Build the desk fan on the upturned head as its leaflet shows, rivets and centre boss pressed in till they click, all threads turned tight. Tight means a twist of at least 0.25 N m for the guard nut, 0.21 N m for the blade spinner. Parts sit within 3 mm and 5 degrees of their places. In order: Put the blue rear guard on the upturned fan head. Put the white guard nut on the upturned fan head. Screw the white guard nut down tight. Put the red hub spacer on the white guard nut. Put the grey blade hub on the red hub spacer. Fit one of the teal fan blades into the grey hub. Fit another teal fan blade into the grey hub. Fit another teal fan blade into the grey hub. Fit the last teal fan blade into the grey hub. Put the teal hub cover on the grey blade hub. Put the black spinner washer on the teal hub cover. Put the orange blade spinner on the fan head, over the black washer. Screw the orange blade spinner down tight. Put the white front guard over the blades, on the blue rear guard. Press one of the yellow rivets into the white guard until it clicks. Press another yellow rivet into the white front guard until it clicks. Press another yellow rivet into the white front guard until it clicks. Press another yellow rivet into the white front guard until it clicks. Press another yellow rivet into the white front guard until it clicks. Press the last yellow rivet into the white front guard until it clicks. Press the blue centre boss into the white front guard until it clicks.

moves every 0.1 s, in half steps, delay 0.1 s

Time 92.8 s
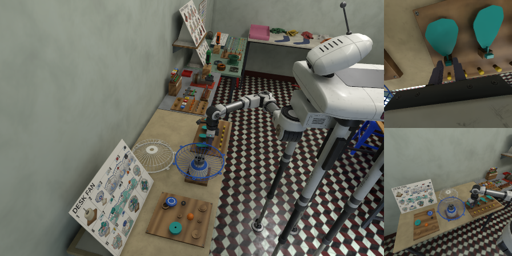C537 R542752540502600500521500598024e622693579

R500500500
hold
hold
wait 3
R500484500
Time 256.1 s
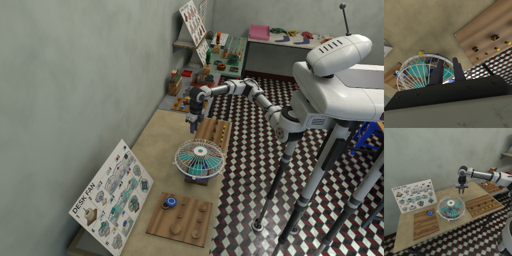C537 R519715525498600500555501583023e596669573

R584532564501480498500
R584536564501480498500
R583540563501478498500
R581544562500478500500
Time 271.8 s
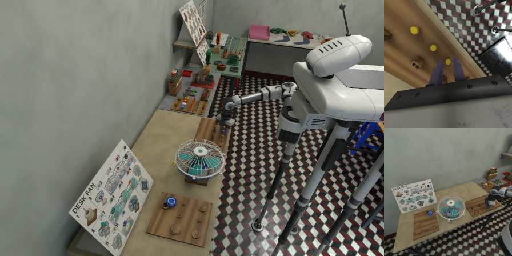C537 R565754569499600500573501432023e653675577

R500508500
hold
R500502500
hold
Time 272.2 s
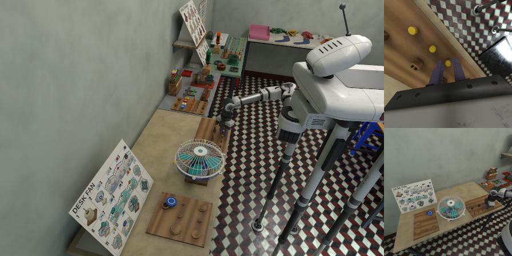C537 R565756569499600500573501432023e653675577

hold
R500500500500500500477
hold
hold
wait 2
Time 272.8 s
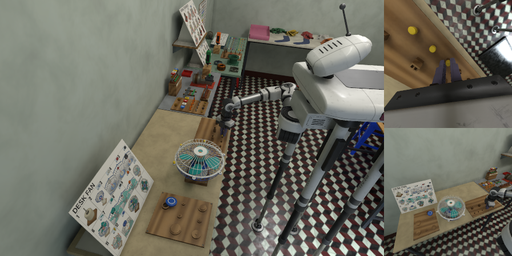C537 R565756569499600500573501432012e653675577

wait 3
R500484500
R500464500
R498440496500502500500
R495426488500506500500
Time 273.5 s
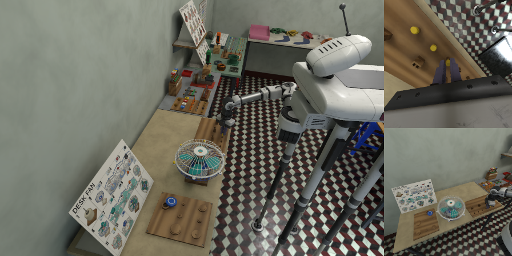C537 R565753569499600500573501432012e653673576

R487412471500516500500
R478404454498526499500
R473408436498536499500
R467416424498546499500
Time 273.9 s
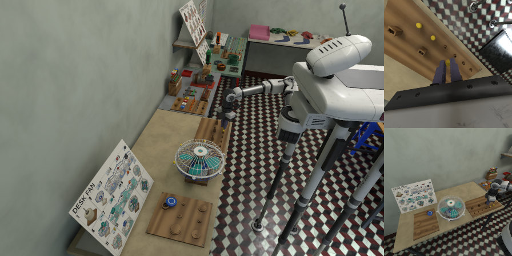C537 R562732562499600500563501422012e650660575

R463426415498554499500e447450495
R461434409498556499500e438476503
R460442404500558500500e428492506
R456448402500560500500e418494505
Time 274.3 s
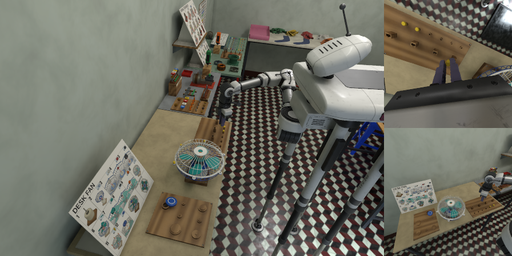C537 R556719546499600500534500406012e641654574

R456456399500560500500e407502503
R456460396498560499500e400496495
R456466396497560500500e395496486
R454468395499560502500e391494478
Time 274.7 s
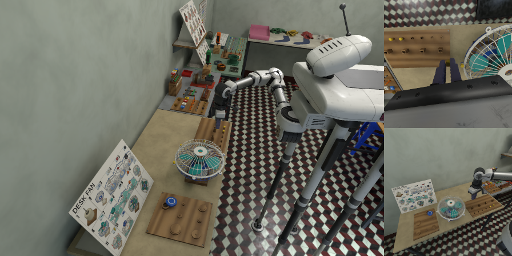C537 R546709525500600500491500400012e622653575

R454474392500560500500e388492470
R454478392500560500500e388490460
R454484392500558500500e392492452
R454488389499558502500e390506445
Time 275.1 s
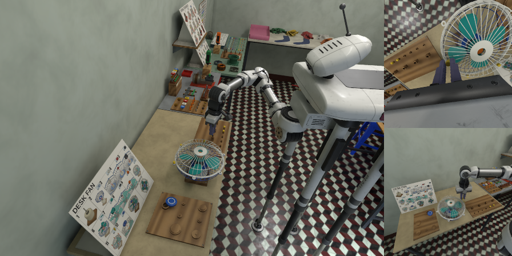C537 R535702500500600500446500416012e593650565

R454494389497560500500e396502438
R454502389497560500500e398510432
R454510392500558500500e407504424
R454520392500554500500e418496417
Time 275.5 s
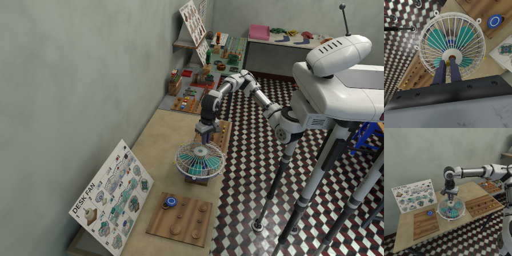C537 R526702477500600499416499446012e571652551

R456532396499546502500e429494416
R460546404499536502500
R469562428499524502500
R480570452499514502500
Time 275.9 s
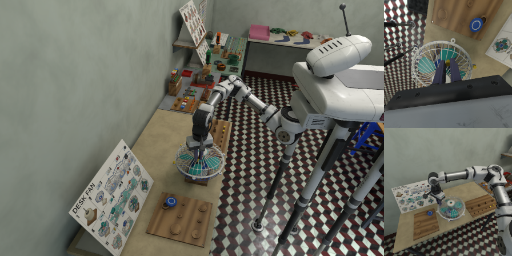C537 R518708458500600499404500472012e560651538

R489562478
R497546495
R500524500
hold
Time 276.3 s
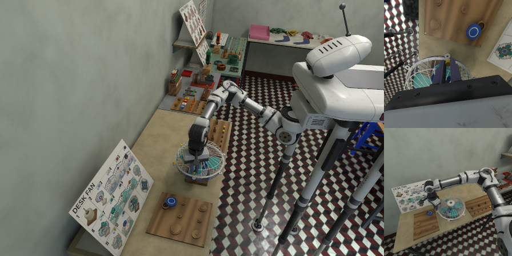C537 R515721451500600499403499478012e555656533

hold
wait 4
R500502500
R500506500501500498500
R501510498
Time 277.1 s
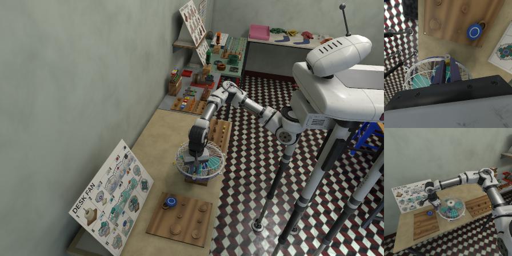C537 R515721451499600499403499478012e555657533

R501510498503500500500
R503510500503500500500
R503508500
R500510500
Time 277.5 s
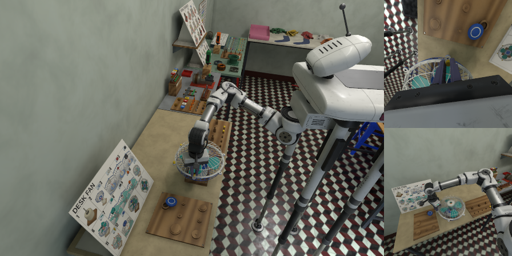C537 R515723451500600500403500477012e554657532

R500510500
R500510500
R500508500
R500506500
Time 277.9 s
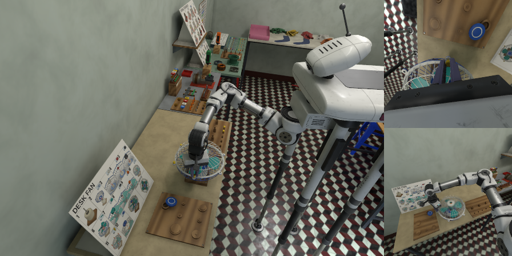C537 R515726451500600500403500478012e554658532

hold
hold
hold
R500502500
R500506500
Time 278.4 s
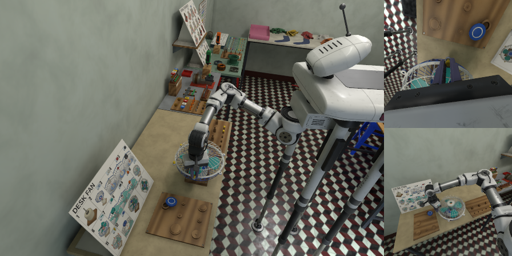C537 R515726451500600500403500478012e554658532

R500508500
R500508500
R500508500
R502508501
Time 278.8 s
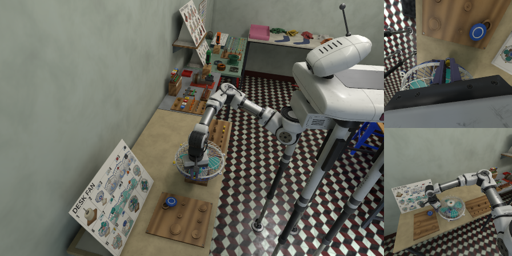C537 R515728451500600500403500478012e553659532

R500508503
R500510503
R499512502
R499516502
R499518502
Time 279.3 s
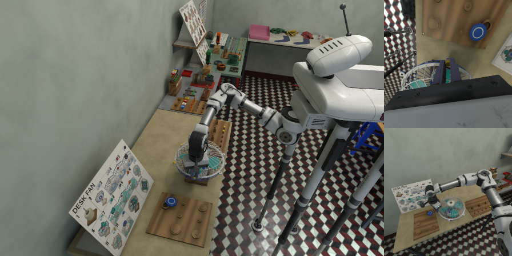C537 R515728451500600500403500478012e553659532

R500520503
R500522503
R500524503
R499502502
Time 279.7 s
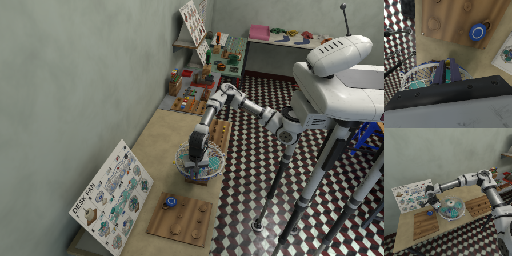C537 R515728451499600500403499478012e553659532

hold
hold
hold
hold
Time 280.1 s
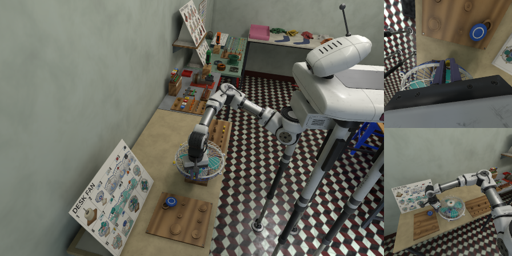C537 R515728451500600500403500478012e553659532

hold
R500500503500500500511
hold
hold
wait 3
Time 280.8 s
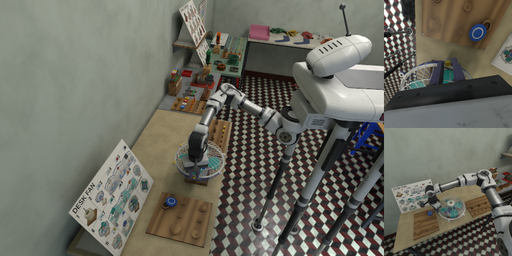C537 R515728451500600500403500478022e553659532

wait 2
R502498501
R502482501
R502462504
R504440511
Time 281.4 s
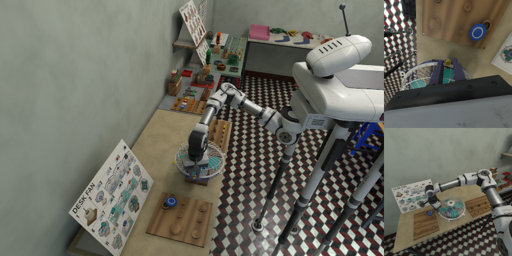C537 R515726451500600500403500478023e553658532

R508426522
R517420542500496500500
R526422563500492500500e539492553
R533436579501492498500e544514570
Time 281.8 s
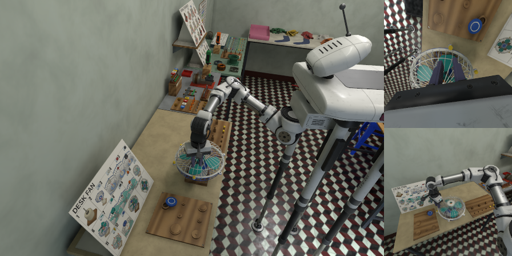C537 R518710458500600500403500476023e559651536

R536452592501490498500e555512574
R539466597500488500500e569506577
R541474601500486500500
R541484601501486498500
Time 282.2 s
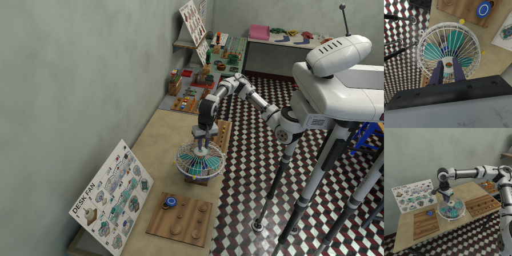C537 R527700479499600500406499467023e574653555

R541492604501486498500e589504565
R541500604498486499500e594510562
R543504602500486500500e592524558
R543508602501486498500
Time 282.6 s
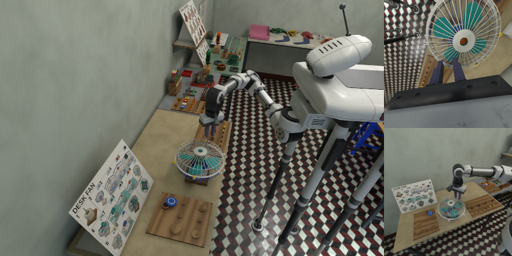C537 R536699501499600500409499458023e594656568

R541512601501488498500
R541516601500488500500e600522536
R541520601500486500500e609502525
R541524601500486500500e608498517
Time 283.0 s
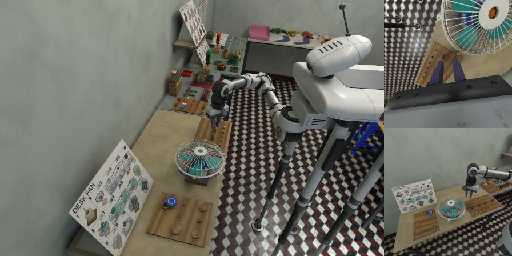C537 R545703522499600500414499449023e615661576

R541528598500486500500
R539532597500486500500
R539536597501486498500e588518503
R538542596503488500500e582506495
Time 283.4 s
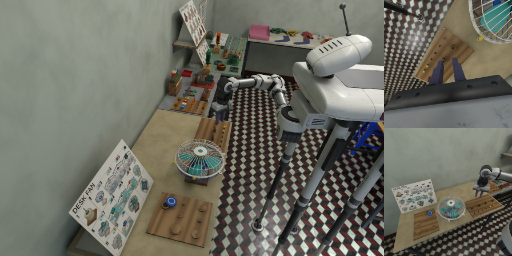C537 R552708540499600500419499441023e630665578

R539544594502488501500e578518494
R537550590500486500500
R536558589500486500500
R533564582502488501500
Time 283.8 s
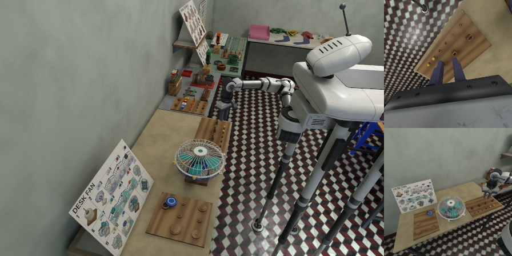C537 R561720562499600500426499433023e650672577

R533570576502488501500
R526580568502490501500
R523586557500494500500
R517586540501496498500
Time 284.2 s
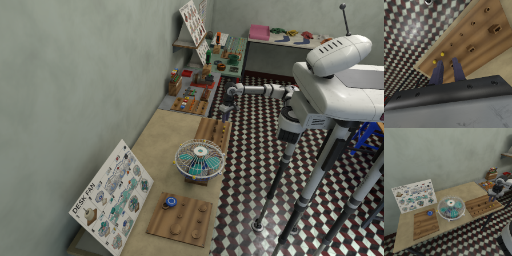C537 R567736577499600500430499428023e658681576

R511580525
R505562512502498501500
R502542504
R500520500
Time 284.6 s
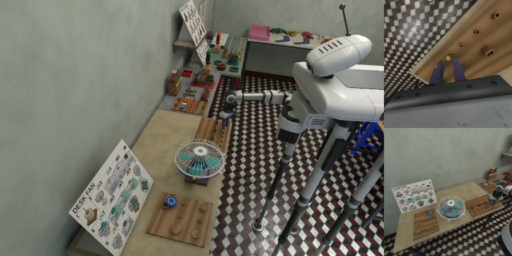C537 R569750580499600500432499427023e659688575

hold
hold
R500500500
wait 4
R500504500
R499508502
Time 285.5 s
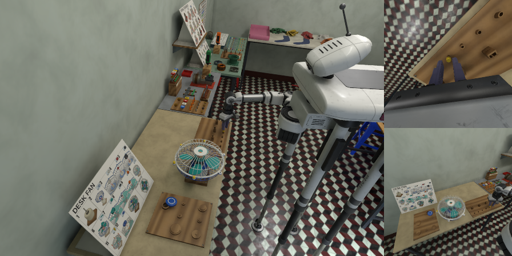C537 R569751580499600501432499427023e659688575

R499512502
R499510502
R500510500e498514499
R500510500
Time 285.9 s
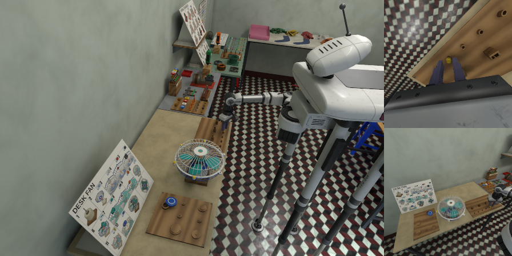C537 R568753581499600501432500427023e659690575

R500512500
R500510500
R500510500
R500510500
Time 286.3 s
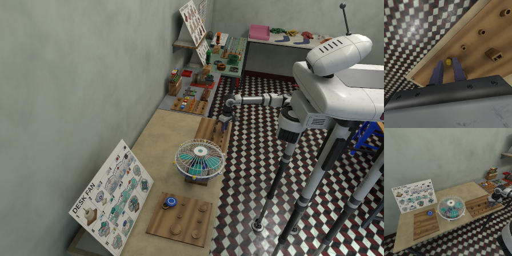C537 R568755580499600501432499427023e659691575

hold
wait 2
R500500500500500500477
hold
hold
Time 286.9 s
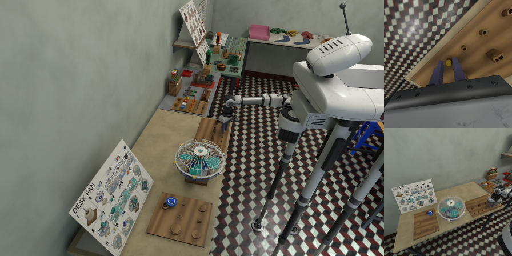C537 R568756581499600501432499427023e659692575

hold
hold
hold
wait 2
R500482500
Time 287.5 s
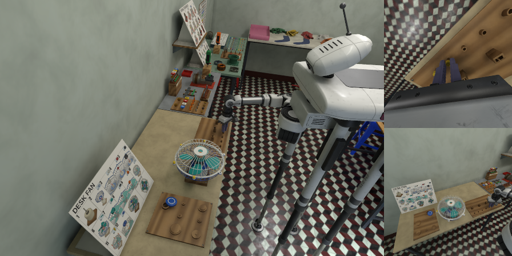C537 R568756580499600501432499427011e659692575

R500462500
R499442494
R497426487
R496412471
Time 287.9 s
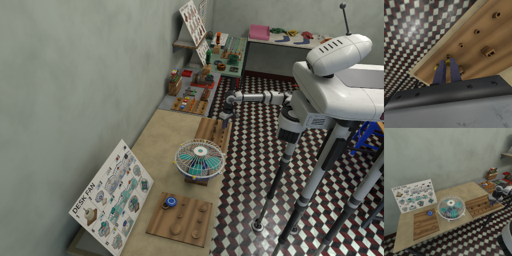C537 R568747580498600501432499427011e659688575

R491406454
R490410437
R487418427
R485428418498502499500
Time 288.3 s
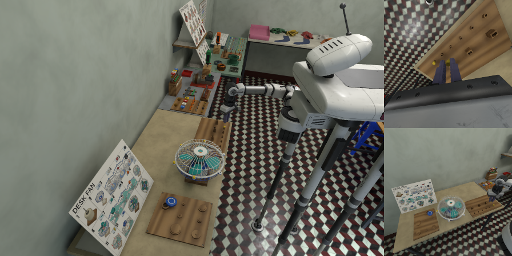C537 R566726567498600501432500427011e656676576

R484434409
R484440404498500499500
R485446402e448464504
R482454399
